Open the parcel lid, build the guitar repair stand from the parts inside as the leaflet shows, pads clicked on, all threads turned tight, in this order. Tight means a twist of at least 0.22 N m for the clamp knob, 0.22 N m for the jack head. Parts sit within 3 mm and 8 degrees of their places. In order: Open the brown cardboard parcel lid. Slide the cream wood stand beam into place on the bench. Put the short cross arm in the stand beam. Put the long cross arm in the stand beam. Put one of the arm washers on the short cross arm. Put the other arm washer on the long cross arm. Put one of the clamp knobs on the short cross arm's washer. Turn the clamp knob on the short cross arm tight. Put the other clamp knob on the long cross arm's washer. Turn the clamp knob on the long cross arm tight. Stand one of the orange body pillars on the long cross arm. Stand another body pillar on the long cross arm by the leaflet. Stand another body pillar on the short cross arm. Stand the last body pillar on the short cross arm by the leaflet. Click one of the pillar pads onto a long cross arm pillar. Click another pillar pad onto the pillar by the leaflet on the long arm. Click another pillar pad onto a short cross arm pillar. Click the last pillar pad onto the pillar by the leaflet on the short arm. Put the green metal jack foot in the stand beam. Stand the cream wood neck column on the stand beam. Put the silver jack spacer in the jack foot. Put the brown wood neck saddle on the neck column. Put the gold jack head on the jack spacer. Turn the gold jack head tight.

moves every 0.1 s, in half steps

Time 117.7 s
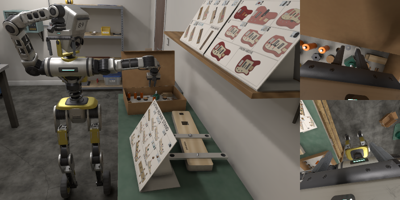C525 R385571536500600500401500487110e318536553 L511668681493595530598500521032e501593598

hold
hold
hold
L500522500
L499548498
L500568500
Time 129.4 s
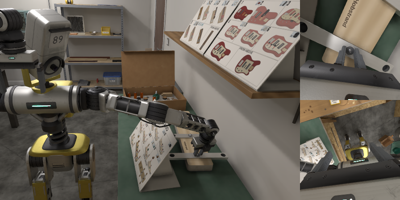C525 R400571409500600500401500488110e333536427 L570683474491595529595500530024e511603440

hold
hold
L500500500
hold
hold
hold
hold
L500500500500500500510
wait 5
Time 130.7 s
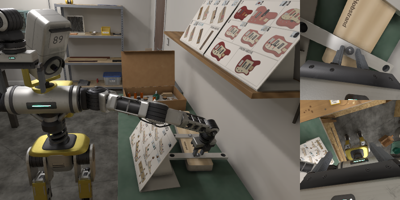C525 R400571409500600500401500488110e333536427 L570683474491595529595500530034e511603440

L500480500
L500462500500500500512
L500456496
L501462493
L500478496501500502500
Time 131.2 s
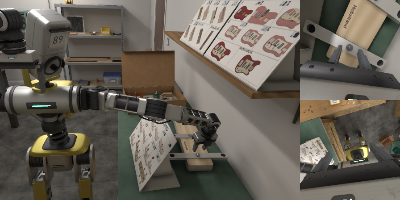C525 R400571409500600500401500488110e333536427 L570674473491595529595500530046e510598438

hold
L500500500
L500500500
hold
B496500500
B488500500
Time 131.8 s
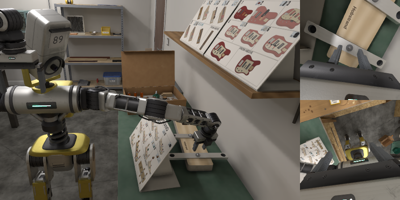C525 R400571409500600500401500488110e333536428 L570673474490595530595500530046e509598439

B479500500
B470500500
B462500501
B455500501
B449500500
